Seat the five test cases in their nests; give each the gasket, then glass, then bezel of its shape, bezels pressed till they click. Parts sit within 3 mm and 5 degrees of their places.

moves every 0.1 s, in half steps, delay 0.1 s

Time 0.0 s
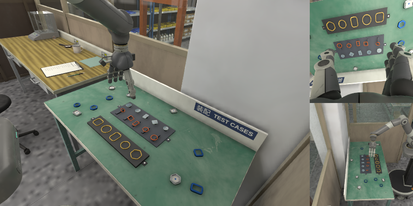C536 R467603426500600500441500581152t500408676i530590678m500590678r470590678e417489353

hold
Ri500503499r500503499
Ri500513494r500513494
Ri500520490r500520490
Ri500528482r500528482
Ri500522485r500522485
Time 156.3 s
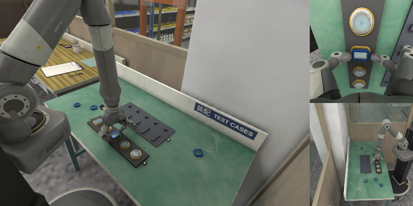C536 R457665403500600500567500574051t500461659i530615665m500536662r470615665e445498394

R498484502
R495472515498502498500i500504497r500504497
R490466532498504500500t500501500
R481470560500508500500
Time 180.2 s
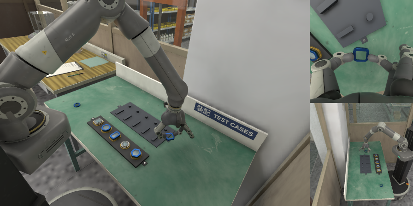C536 R525657397501600500595499530036t500468658i530611668m500527660r470611668e461512395

R399500535498486502500
R399500535500486500500
R399500535500484500500
R399500535500484502500
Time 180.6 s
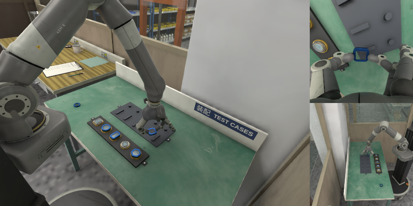C536 R502657404501600500591499541036t500468658i530611668m500527660r470611668e449504398

R399500535500484502500
R401500534500484502500
R399500535498484502500
R399500535498486500500
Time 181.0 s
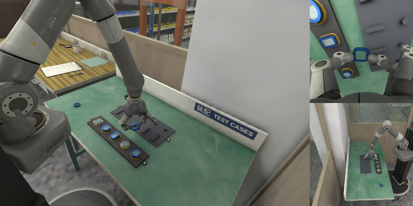C536 R480657412500600500585499553036t500468658i530611668m500527660r470611668e438498399

R399500535500486500500
R399500535500484502500
R399500535500484502500
R399502535500484502500
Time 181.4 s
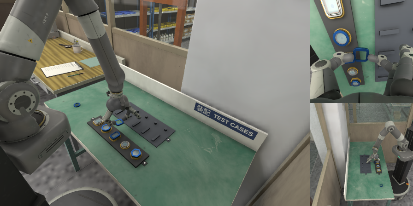C536 R454657421500600500577500563036t500468658i530611668m500527660r470611668e422495403

R401504534500486502500
R408508531500486502500
R423514526500488500500
R446520518500492500500
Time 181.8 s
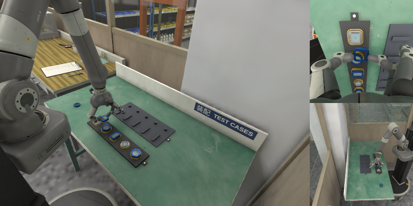C536 R433658428500600500570500572036t500468658i530611668m500527660r470611668e411495407

R468518512500496502500
R487510506500498502500
hold
R500500500
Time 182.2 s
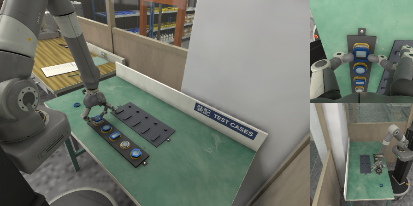C536 R427661430500600500568500574036t500468658i530611668m500527660r470611668e409497409

hold
Rt500503499m500496499
R502506500t500505498i500497502m500493497r500498501
R504512499t500507497i500494504m500490496r500495503
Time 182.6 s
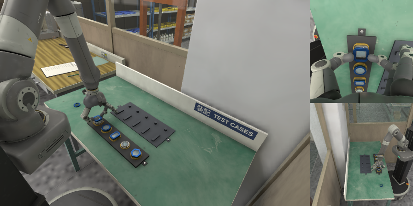C536 R427662430500600500568500574036t500468658i530611668m500527660r470611668e410497410

R504516499i500492505r500493504
R500516498i500492504r500492505
R500512498i500494503r500492504
R500508500i500494503r500493504
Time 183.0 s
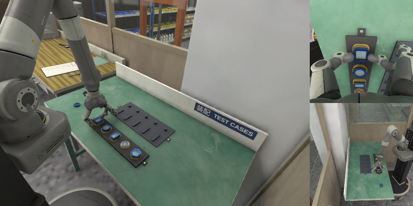C536 R427665430500600500567500574036t500468658i530603672m500527660r470605672e413499411

R500510500i500494503
R500514500r500495502
R502518500
R502522500
